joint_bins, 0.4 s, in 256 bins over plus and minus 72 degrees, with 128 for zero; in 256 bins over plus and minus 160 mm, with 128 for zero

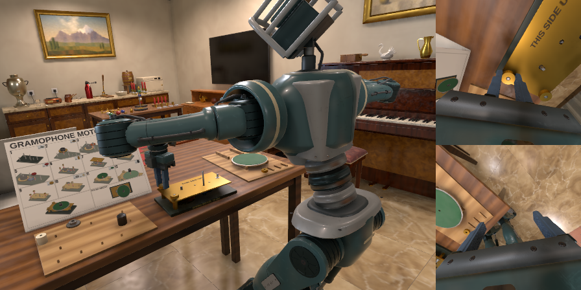R joints 115 99 -102 136 -83 102 -106, 267 -371 975, 0 0 -100, -58 -82 0, 101. L joints 85 65 -95 111 84 -82 -32, 415 302 868, 0 0 -100, -98 -20 0, 26. Torso joints 362. Base. Camera -442 705 1272, 76 -59 -28, -63 -78 -6

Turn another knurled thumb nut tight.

128 128 128 128 128 128 128 235 127 128 129 128 128 128 55 42 128 128 128 128
